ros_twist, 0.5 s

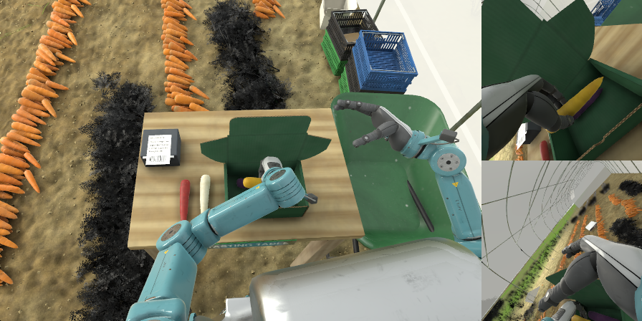R 479 -163 385, -6 100 4, 100 6 -7, 96, tips 15 -12 123, 21 106 124, 4 106 125. L 457 7 139, 2 16 -99, -100 5 -2, 24, tips 15 -27 124, 21 -65 125, 4 -67 125. Base. Camera 76 132 929, 50 -6 -86, -6 -100 4

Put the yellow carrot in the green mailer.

right_twist: {linear: {x: 0.000, y: 0.000, z: 0.000}, angular: {x: 0.00, y: 0.00, z: 0.00}}
right_gripper: {position: 0.096}
right_thumb: {thumb_x: 0.000, thumb_y: 0.000, thumb_z: 0.000}
right_index: {index_x: 0.000, index_y: 0.000, index_z: 0.000}
right_middle: {middle_x: 0.000, middle_y: 0.000, middle_z: 0.000}
left_twist: {linear: {x: -0.002, y: -0.017, z: -0.001}, angular: {x: 0.02, y: 0.00, z: 0.07}}
left_gripper: {position: 0.010}
left_thumb: {thumb_x: 0.000, thumb_y: 0.000, thumb_z: 0.000}
left_index: {index_x: 0.000, index_y: 0.000, index_z: 0.000}
left_middle: {middle_x: 0.000, middle_y: 0.000, middle_z: 0.000}
cmd_vel: {linear: {x: 0.000, y: 0.000}, angular: {z: 0.000}}
